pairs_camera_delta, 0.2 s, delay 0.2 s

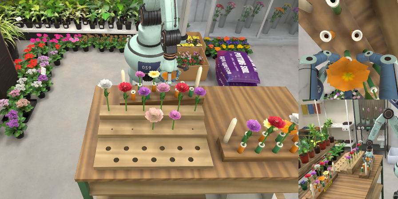R 98 -86 1162, 0 78 63, -87 31 -39, 44, tips 0 -31 133, 26 15 133, -26 15 132. Base. Camera 820, 3 -73 -69

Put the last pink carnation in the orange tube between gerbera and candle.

position x=+0 y=-8 z=-8 grip=+28 thumb thumb_x=+0 thumb_y=-15 thumb_z=+14 index index_x=+14 index_y=+8 index_z=+14 middle middle_x=-14 middle_y=+9 middle_z=+15 | base forward=+0 left=+0 turn_left=+0.0
